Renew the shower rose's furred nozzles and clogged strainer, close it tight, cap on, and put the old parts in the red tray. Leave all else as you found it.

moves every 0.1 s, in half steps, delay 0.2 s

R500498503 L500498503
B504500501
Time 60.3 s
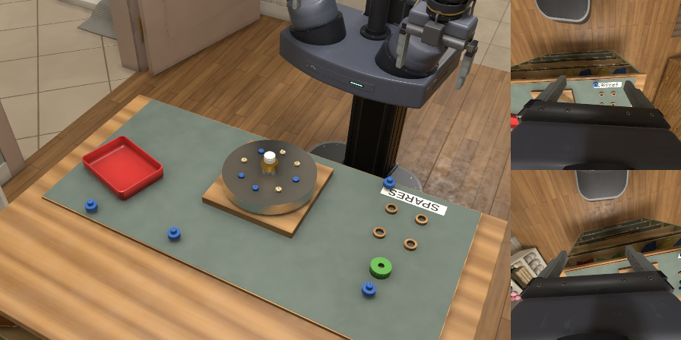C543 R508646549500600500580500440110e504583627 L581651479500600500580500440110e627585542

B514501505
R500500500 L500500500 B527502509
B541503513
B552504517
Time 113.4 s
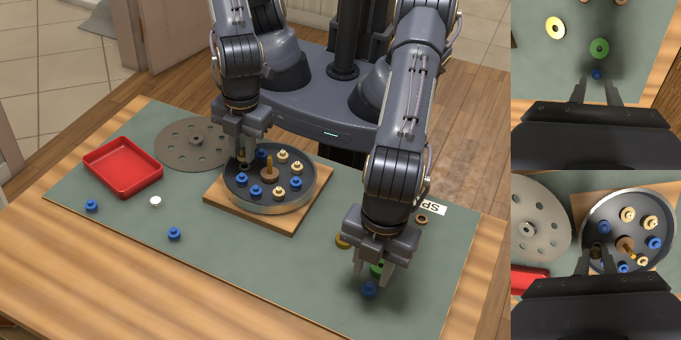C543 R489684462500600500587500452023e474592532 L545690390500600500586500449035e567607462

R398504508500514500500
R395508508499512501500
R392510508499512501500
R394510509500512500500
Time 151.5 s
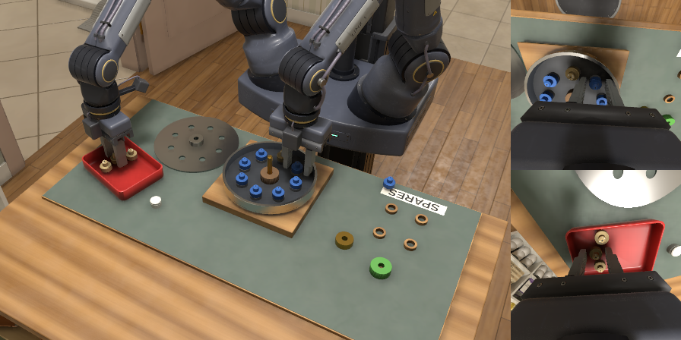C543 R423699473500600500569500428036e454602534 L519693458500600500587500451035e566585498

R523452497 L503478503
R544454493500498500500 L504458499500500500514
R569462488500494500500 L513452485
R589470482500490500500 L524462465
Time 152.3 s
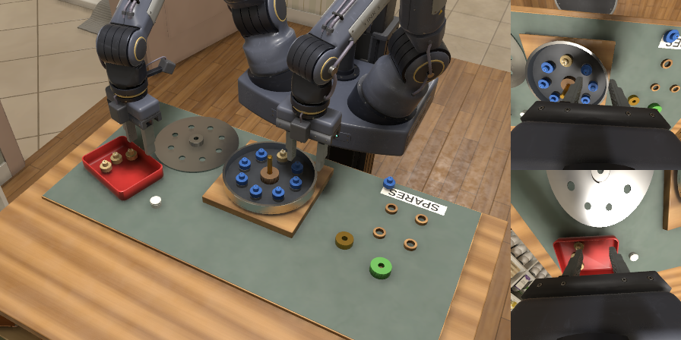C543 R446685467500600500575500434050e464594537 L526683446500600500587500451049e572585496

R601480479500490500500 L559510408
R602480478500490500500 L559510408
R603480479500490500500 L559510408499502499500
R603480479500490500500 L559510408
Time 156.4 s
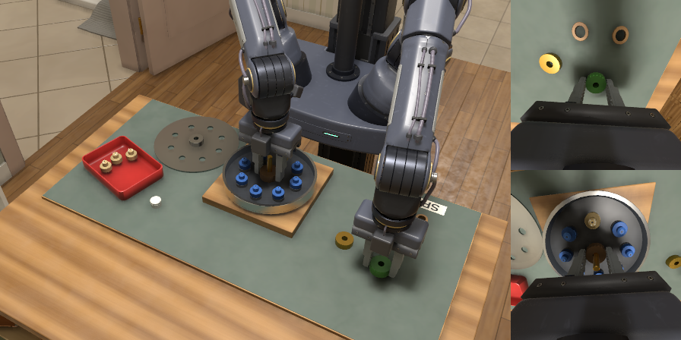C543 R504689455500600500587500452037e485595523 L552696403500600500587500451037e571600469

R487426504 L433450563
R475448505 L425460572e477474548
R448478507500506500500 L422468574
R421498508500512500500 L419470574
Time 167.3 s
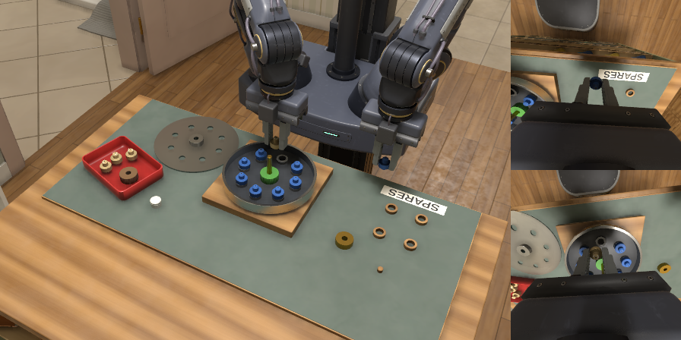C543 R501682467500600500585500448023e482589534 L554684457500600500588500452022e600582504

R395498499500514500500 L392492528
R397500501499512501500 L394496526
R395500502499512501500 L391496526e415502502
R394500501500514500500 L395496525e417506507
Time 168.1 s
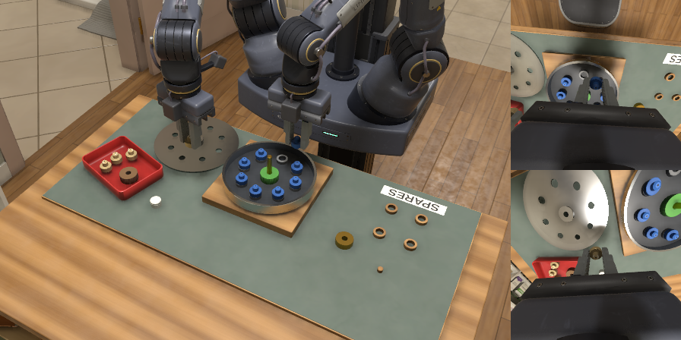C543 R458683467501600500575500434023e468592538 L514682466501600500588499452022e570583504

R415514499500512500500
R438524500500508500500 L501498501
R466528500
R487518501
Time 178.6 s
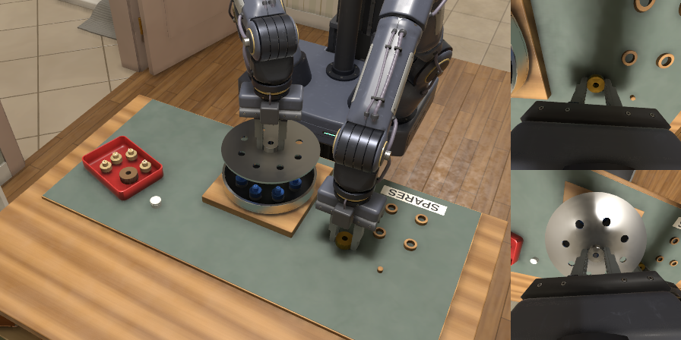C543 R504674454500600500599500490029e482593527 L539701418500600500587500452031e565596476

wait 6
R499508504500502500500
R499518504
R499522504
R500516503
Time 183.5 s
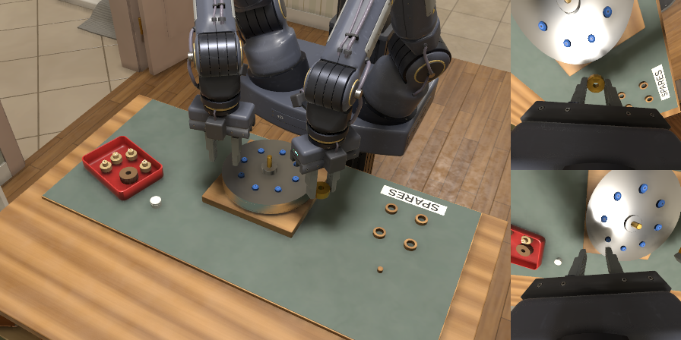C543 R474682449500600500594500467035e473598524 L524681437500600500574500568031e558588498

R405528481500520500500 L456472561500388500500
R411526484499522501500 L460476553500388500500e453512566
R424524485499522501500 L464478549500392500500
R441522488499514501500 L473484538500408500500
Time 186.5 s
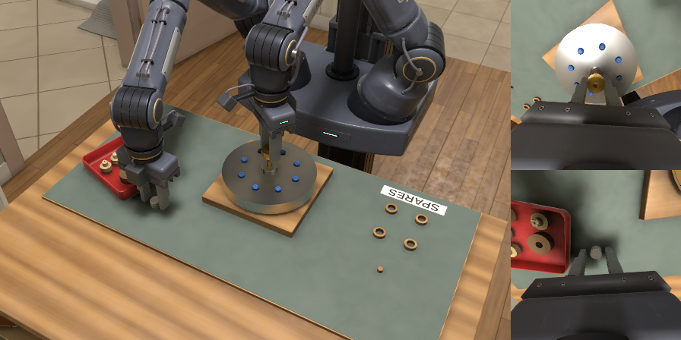C543 R447702443500600500586500449035e462613514 L505679455501600500460500592031e539594520

R501498501
hold
hold
hold
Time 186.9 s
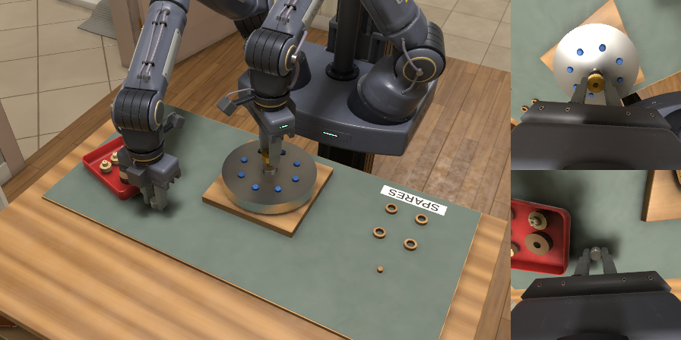C543 R447702443500600500587500451021e462613514 L504681455501600500460500592031e538595520

hold
L503508500499498501500
L501516501
L501520501
L501514501500508500500
L501506501500550500500
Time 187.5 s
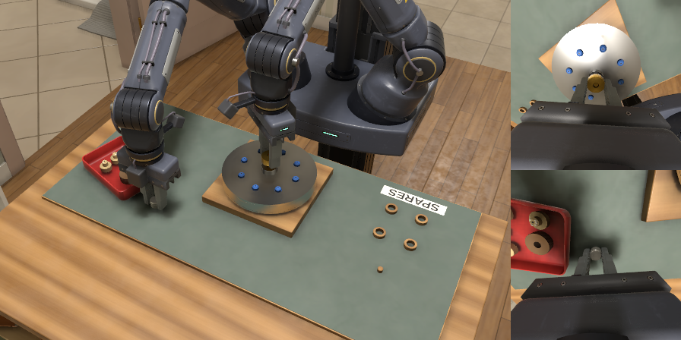C543 R447702443500600500587500451021e462613514 L504684455500600499459501591031e538595520

L501502501500596500500
L501502501500620500500
L501502501500622500500e534484463
L501502501500624500500
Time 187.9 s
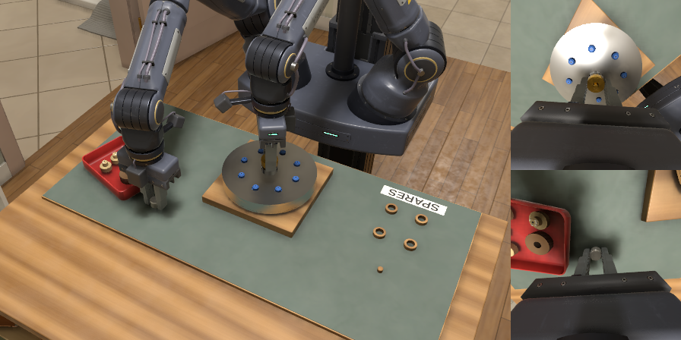C543 R447702443500600500587500451021e462613514 L504684455500600500526500597031e543592515

L503502503500624500500
L503502503500628500500
L503502503500624500500
L503502503500624500500
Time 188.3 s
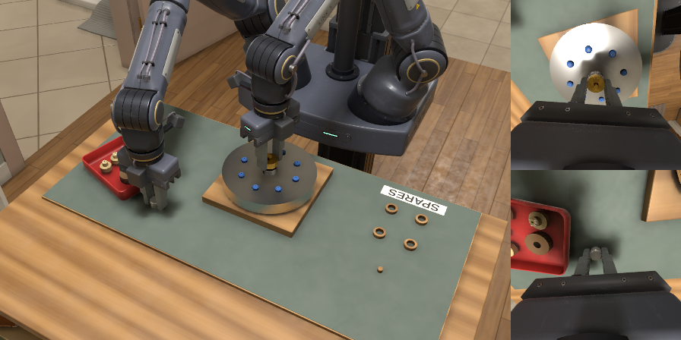C543 R447702443500600500587500451021e462613514 L504684455500600500586500551031e551589507

L503502503500624500500e523498466
L503502503500624500500
L503502503499626499500
L503502503499624499500
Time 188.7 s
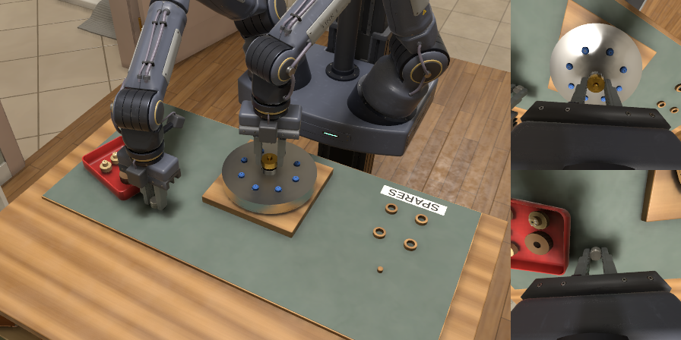C543 R447702443500600500587500451021e462613514 L504685455500600500593500464031e557588500

L503502503500624500500
L503502503500624500500
L503502503499626499500
L503502503500624500500
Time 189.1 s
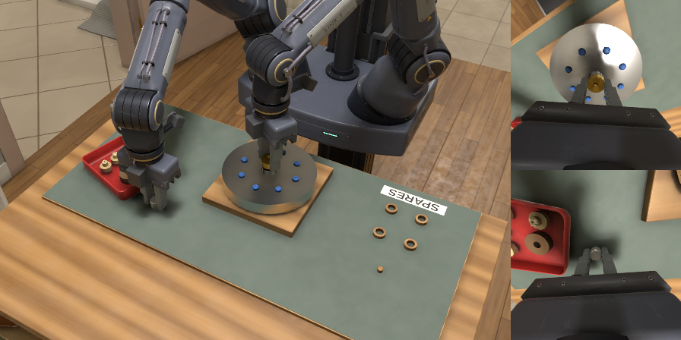C543 R447702443500600500587500451021e462613514 L504685455500600500530500405031e562588492

L503502503500622500500e514506475
L503502503500624500500
L503502503500626500500
L503502503499626501500
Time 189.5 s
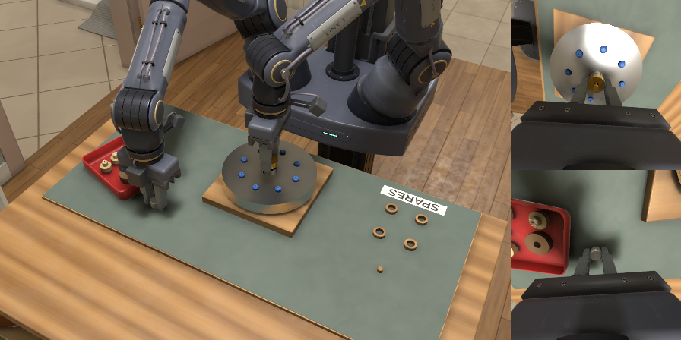C543 R447701443500600500587500451021e462613514 L504685455500600500445500417031e566590487

L503502503500624500500
L501502501500624500500
L501502501499626501500
L501500501499624501500
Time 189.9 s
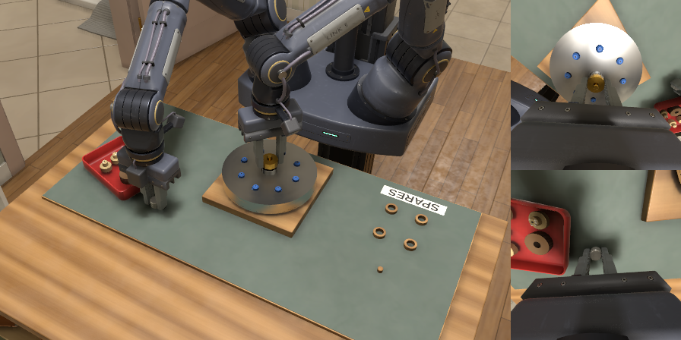C543 R447702443500600500587500451021e462613514 L504685455500600500400500492031e570592481

L501500501500626500500
L501500501500626500500e511512477
L501500501500616500500
L501500501500574500500
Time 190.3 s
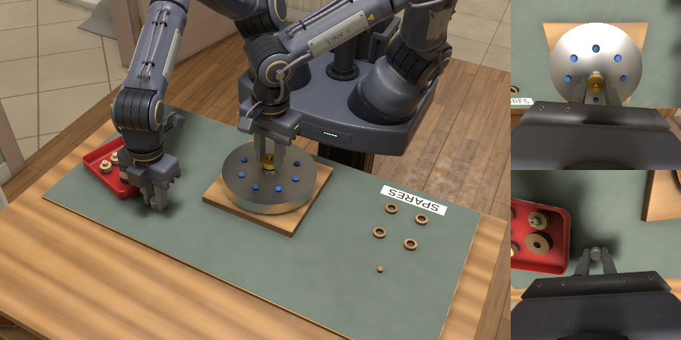C543 R448702443500600500587500451021e462613514 L504685455500600500432500573031e573594475

L501500501500530500500
hold
hold
L501502501500500500510
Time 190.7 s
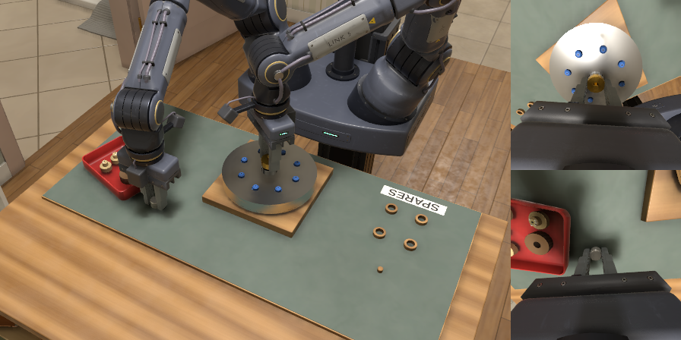C543 R447701443500600500587500451021e462613514 L504685455500600500459500591031e574595474

L501502501500500500509
hold
hold
L501498501500492500500
L503498503500450500500
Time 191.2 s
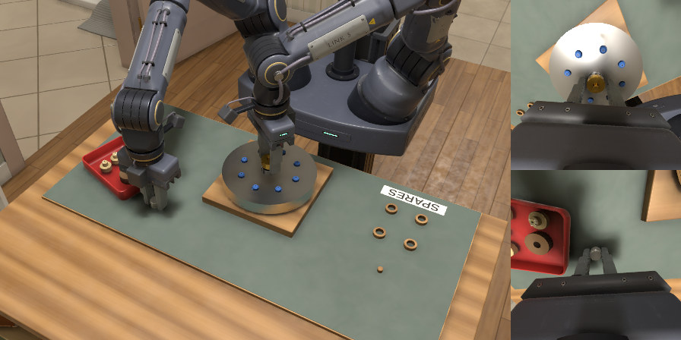C543 R447702443500600500587500451021e462613514 L504685454500600500459500591040e574595474

L501496501500404500500
L500496503499382501500
L500496503499376501500
L501498501500376500500
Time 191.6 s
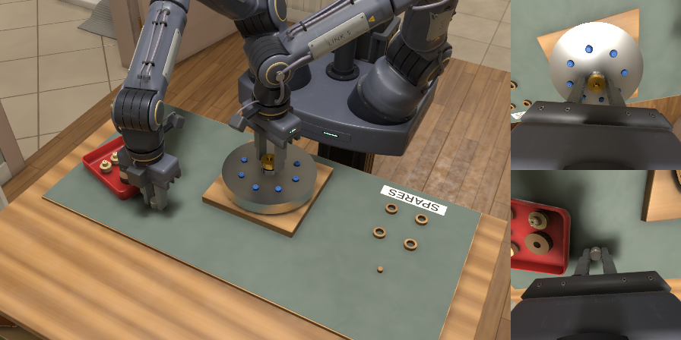C543 R447702443500600500587500451021e462613514 L504685454500600500417500556040e572593477

L501500501500378500500
L501500501500376500500
L501498501500376500500e479490530
L501498501500376500500
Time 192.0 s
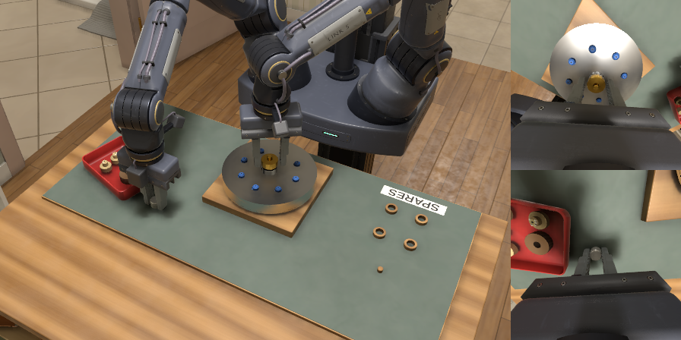C543 R447702443500600500587500451021e462613514 L504685455500600500405500470040e569591482

L500498503500378500500
L501500501500378500500
L501500501500376500500
L501498501500378500500
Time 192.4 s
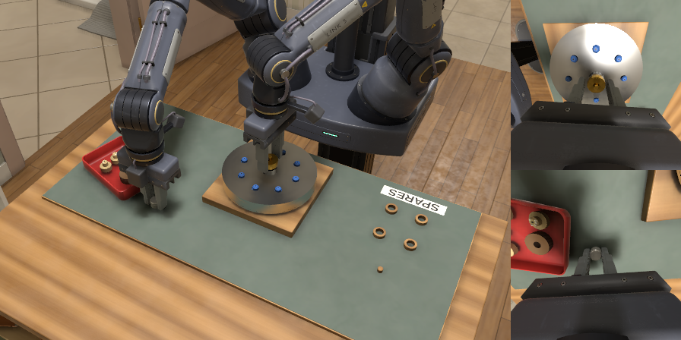C543 R447702443500600500587500451021e462613514 L504685455500600500464500407040e565589488

L501498501500378500500
L501498501500378500500e473496532
L501500501500376500500
L501500501500376500500
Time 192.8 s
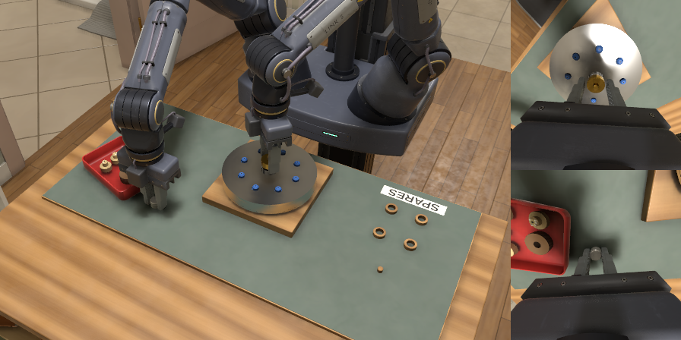C543 R447702443500600500587500451021e462613514 L504685455500600500550500413040e561588494

L501498501500378500500
L501498501500378500500
L501498501500378500500
L501500501500376500500e464508538
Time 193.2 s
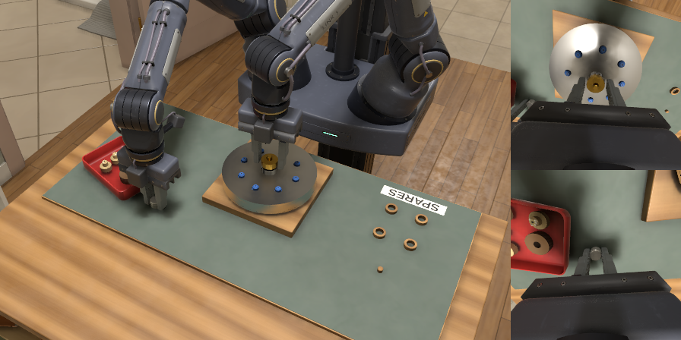C543 R447702443500600500587500451021e462613514 L504685455500600500599500485040e555588501

L501500501500378500500
L501498501500378500500
L503498500499376501500
L503500503499376501500
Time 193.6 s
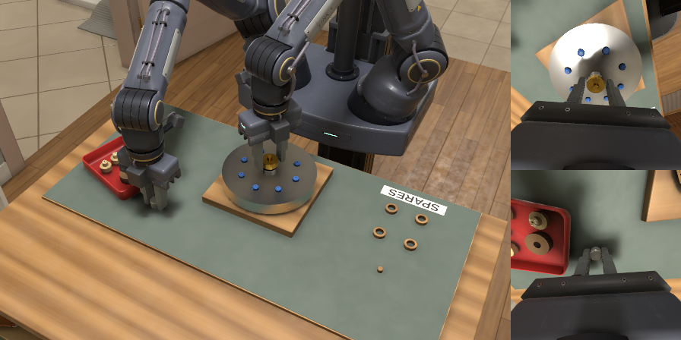C543 R447702443500600500587500451021e462613514 L504685454500600500565500576040e548590508

L503500503500378500500
L501498501500376500500e455526536
L501498499500384500460
L501498501500426500500
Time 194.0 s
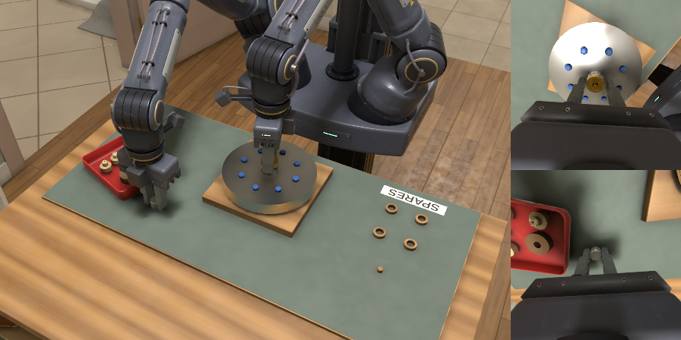C543 R447702443500600500587500451021e462613514 L504685455500600500492500600040e541593516

L501500501500466500500
hold
hold
hold
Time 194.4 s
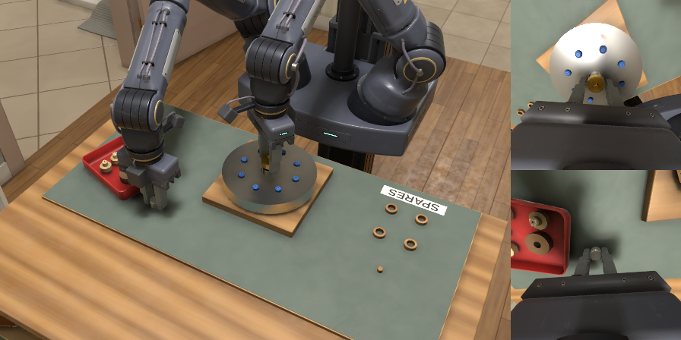C543 R447702443500600500587500451021e462613514 L504685455500600500459500591031e537596519

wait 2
L504498501500550500500
L504500501500600500500
L503500503500622500500
L503500503500624500500
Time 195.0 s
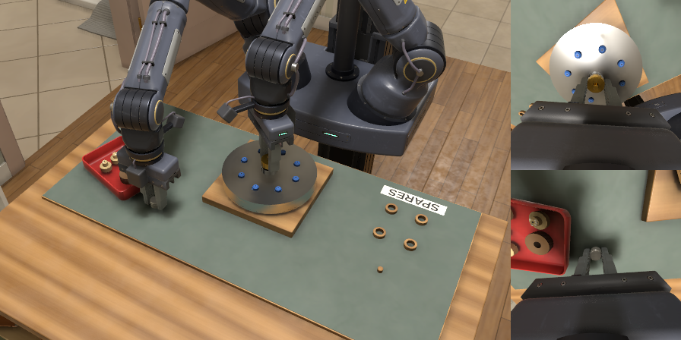C543 R447702443500600500587500451021e462613514 L504685455500600500481500598031e541593516

L503500503500622500500
L501500501500626500500e531488463
L501500501500624500500
L501500501500622500500
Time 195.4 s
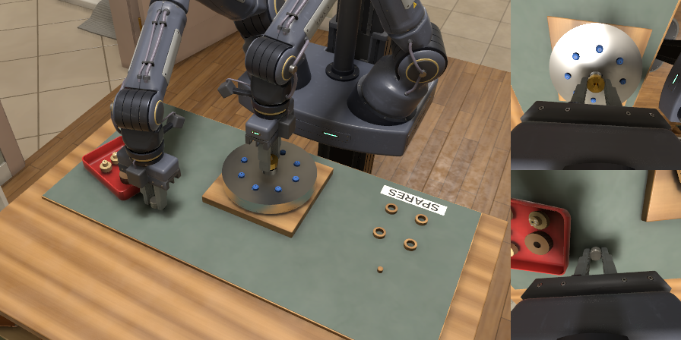C543 R447702443500600500587500451021e462613514 L504685455500600500565500576031e549590509

L503500503500624500500
L503500503500622500500
L503500503500622500500
L503500503500626500500
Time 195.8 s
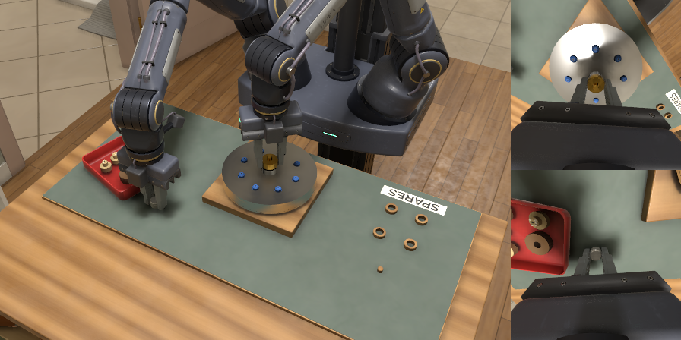C543 R447702443500600500587500451021e462613514 L504685455500600500600500497031e555588501

L503498503500622500500e519502470
L503498503500622500500
L503498503500624500500
L503498503500626500500
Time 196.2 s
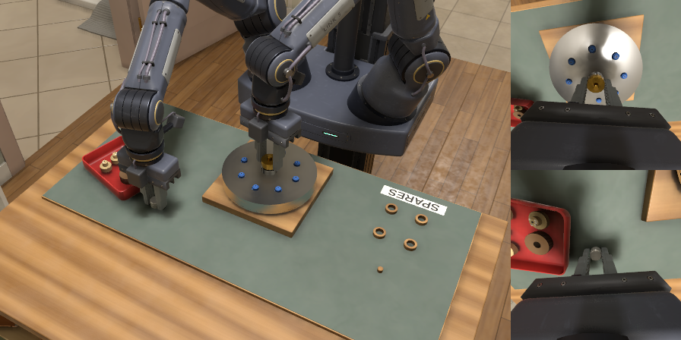C543 R447702443500600500587500451021e462613514 L504685455500600500551500414031e561588494

L503498503500624500500
L503498503500624500500
L503498503500622500500
L503498503500624500500
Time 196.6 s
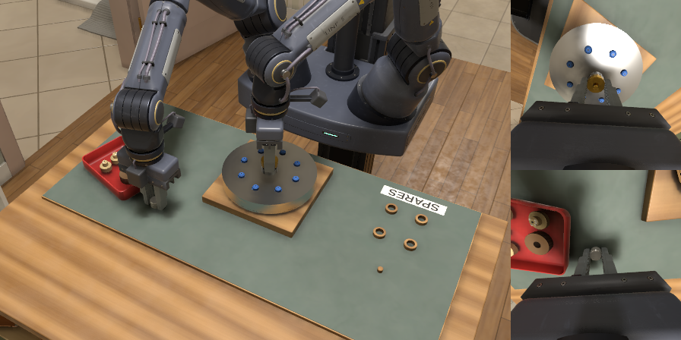C543 R447702443500600500587500451021e462613514 L504685455500600500464500407031e565589488

L503498503500624500500e513508476
L503498503500622500500
L503498503500624500500
L503498503500626500500
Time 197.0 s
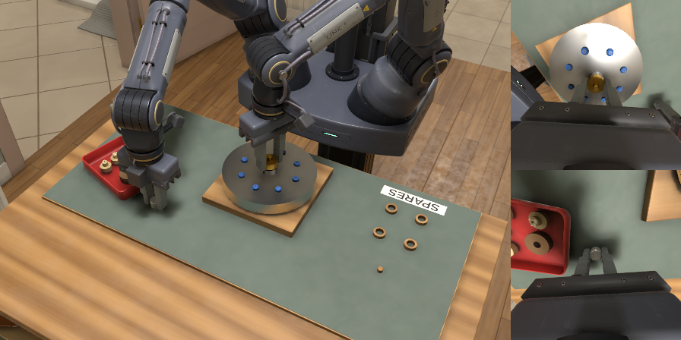C543 R447701443500600500587500451021e462613514 L504685455500600500409500459031e569591482

L503498503500626500500
L503498503500624500500
L503498503500624500500
L503498503500614500500
